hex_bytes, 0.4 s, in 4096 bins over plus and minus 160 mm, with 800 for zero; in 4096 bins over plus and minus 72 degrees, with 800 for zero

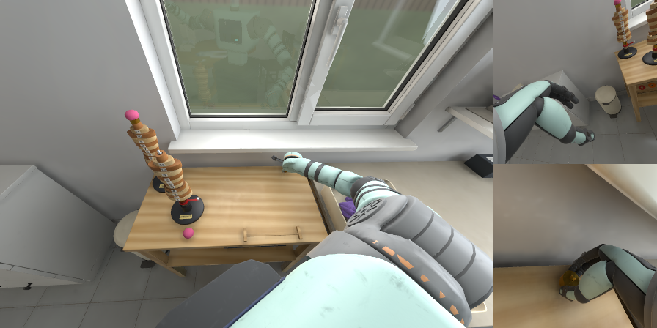R 231 668 573, -18 97 16, 65 0 76, 24, tips 13 20 104, 18 58 105, 3 56 105. L -528 277 -181, 17 98 11, 54 0 -84, 51, tips 12 -7 104, 18 -71 105, 3 -71 105. Base. Head -33 45. Camera 683, 2 74 67, 100 -3 0

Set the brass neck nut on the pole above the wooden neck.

800800800800800800E7D8008147F87FC7DF7F88047CA7EF7FC7FF8018008008005D0800800800800800800800800800800800800800800
